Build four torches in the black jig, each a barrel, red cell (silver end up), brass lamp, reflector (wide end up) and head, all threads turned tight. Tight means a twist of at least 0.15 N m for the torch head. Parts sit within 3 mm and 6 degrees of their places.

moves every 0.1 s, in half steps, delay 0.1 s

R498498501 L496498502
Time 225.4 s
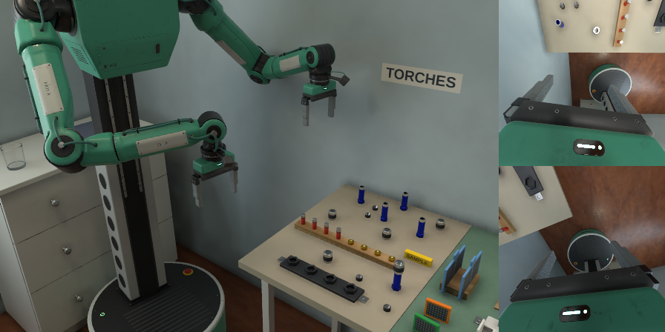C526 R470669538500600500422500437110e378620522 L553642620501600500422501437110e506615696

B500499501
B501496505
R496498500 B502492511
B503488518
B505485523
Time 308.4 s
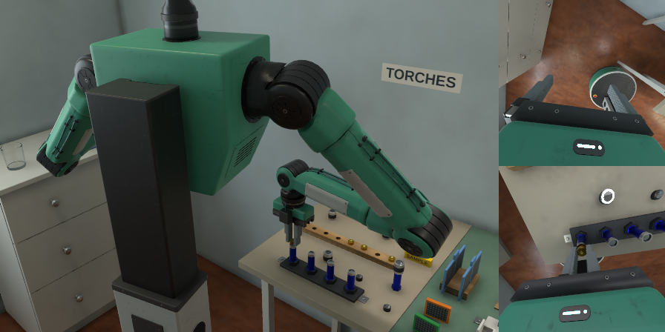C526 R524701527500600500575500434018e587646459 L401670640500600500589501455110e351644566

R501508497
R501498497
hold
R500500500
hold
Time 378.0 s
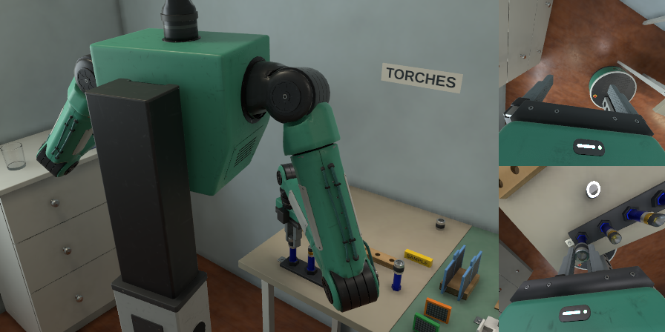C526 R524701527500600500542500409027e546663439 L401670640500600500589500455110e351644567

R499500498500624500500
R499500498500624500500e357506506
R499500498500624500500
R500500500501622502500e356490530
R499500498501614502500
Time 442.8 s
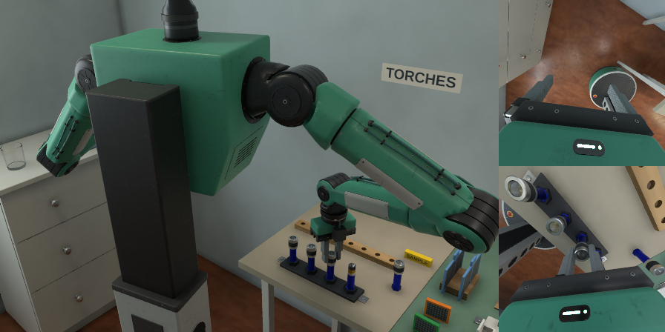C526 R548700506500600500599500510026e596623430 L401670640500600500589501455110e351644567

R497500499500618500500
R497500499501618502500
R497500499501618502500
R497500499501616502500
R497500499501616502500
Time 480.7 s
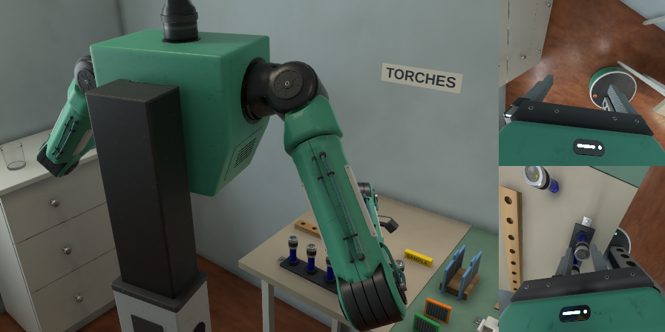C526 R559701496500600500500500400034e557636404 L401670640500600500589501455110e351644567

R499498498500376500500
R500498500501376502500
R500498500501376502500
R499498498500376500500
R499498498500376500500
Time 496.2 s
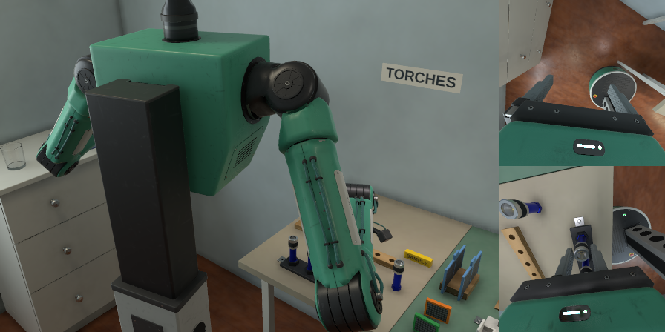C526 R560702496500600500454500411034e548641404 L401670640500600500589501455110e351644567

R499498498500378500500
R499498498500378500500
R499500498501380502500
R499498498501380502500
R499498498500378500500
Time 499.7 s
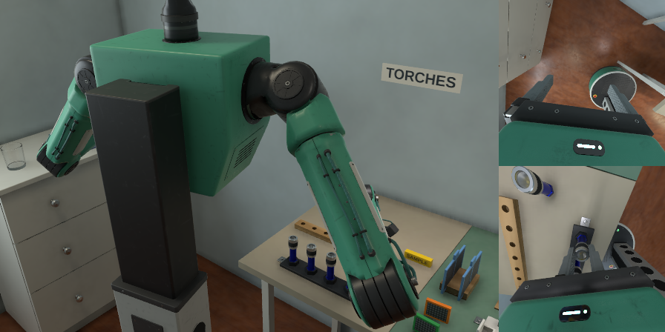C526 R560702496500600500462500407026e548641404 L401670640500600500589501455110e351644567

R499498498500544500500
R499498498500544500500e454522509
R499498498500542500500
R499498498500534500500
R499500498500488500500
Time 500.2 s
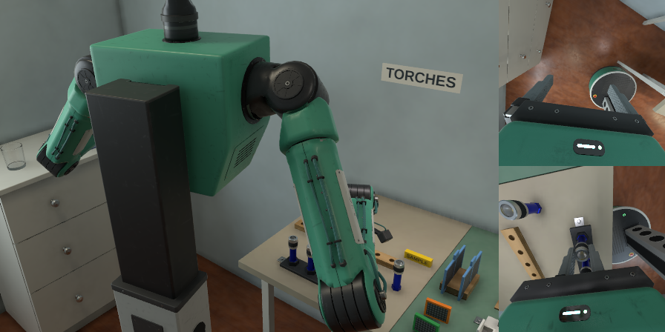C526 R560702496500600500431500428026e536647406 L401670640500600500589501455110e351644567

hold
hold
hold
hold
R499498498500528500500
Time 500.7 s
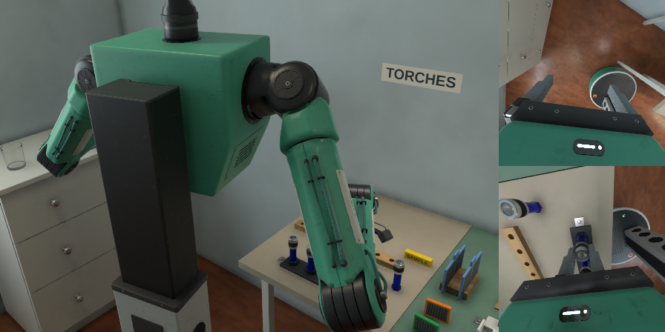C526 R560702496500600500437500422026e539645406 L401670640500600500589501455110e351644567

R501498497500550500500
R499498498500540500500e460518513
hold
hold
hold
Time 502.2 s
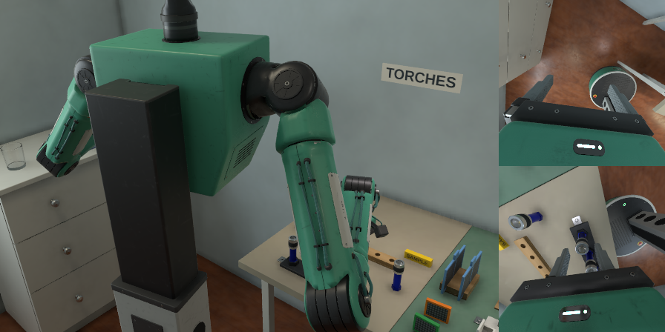C526 R560694496500600500423500436050e534648407 L401670640500600500589500455110e351644567

R522424512500468500500e610468504
R522434510500466500500e631446497
R516450506500468500500e622436497
R510470504500474500500e597440499
R507484501500482500500e563456500
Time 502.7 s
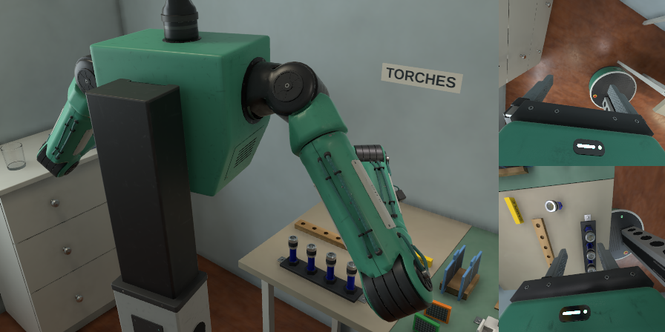C526 R565675500500600500445500416060e566635408 L401670640500600500589501455110e351644567

R502494499e528478499
hold
hold
hold
hold
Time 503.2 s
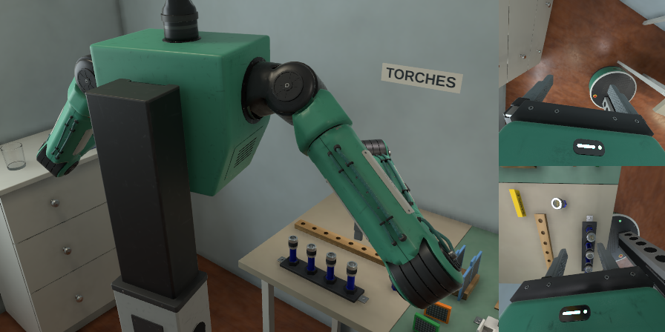C526 R566674500500600500450500413060e569632408 L401670640500600500589501455110e351644567

hold
hold
hold
hold
hold
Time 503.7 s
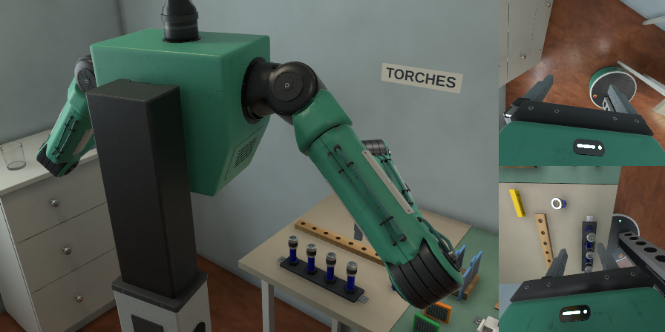C526 R566674500500600500450500413060e569632408 L401670640500600500589501455110e351644567

done
